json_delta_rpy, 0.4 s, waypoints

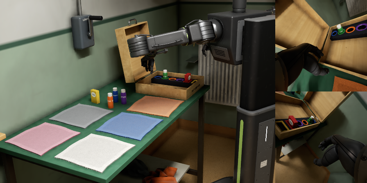R 510 -232 983, 0 0 -100, 71 70 0, 37, tips 13 14 105, 20 64 106, 5 65 106, -9 34 55, -18 33 50. L 475 254 969, 1 0 -100, -97 23 -1, 43, tips 12 -12 105, 20 -67 106, 5 -67 106, -9 -34 55, -18 -33 50. Base. Camera -1177 1295 1532, 82 -47 -33, -51 -86 -4

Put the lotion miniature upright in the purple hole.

{"right": {"position": {"x": 0.1, "y": 0.2, "z": 0.0}, "grip": 0.47, "thumb": {"thumb_x": -0.1, "thumb_y": -0.5, "thumb_z": 0.0}, "index": {"index_x": 0.0, "index_y": 0.2, "index_z": 0.0}, "middle": {"middle_x": 0.0, "middle_y": -0.4, "middle_z": 0.0}, "ring": {"ring_x": 0.0, "ring_y": 0.0, "ring_z": -0.1}, "little": {"little_x": 0.2, "little_y": 0.0, "little_z": 0.1}}, "left": {"position": {"x": -31.6, "y": 176.8, "z": -15.5}, "rotation": {"roll": -0.1, "pitch": 0.5, "yaw": 7.2}, "thumb": {"thumb_x": 0.0, "thumb_y": 0.4, "thumb_z": 0.0}, "index": {"index_x": 0.0, "index_y": 0.4, "index_z": 0.0}, "middle": {"middle_x": 0.0, "middle_y": -1.0, "middle_z": 0.0}, "ring": {"ring_x": 0.0, "ring_y": 0.0, "ring_z": -0.4}, "little": {"little_x": 0.2, "little_y": 0.0, "little_z": 0.0}}, "base": {"forward": -0.2, "left": 0.2, "turn_left": 0.0}}
